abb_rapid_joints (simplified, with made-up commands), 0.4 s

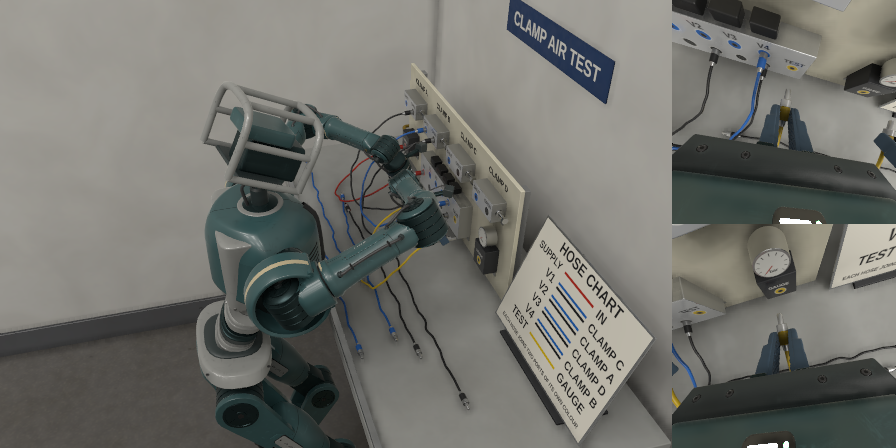R joints 114 -2 -110 90 -97 73 -84, 495 74 177, 51 -4 -86, -6 -100 1, 13. L joints 103 60 -96 119 -110 77 -116, 496 247 189, 51 3 -86, 5 -100 0, 13. Torso joints 367. Base. Camera -59 -1251 1228, 16 80 -58, 97 -23 -4
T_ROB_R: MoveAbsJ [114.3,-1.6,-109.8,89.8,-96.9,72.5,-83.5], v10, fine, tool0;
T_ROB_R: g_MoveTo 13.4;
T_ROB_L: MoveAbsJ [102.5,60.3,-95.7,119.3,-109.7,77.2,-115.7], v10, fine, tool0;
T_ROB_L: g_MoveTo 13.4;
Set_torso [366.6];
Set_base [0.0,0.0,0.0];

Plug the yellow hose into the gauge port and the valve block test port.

T_ROB_R: MoveAbsJ [105.9,-2.9,-115.3,83.7,-103.4,64.9,-86.7], v200, fine, tool0;
T_ROB_R: g_MoveTo 0.0;
T_ROB_L: MoveAbsJ [95.5,55.1,-100.7,112.6,-117.3,67.6,-116.0], v200, fine, tool0;
T_ROB_L: g_MoveTo 0.3;
Set_base [0.0,0.1,0.0];
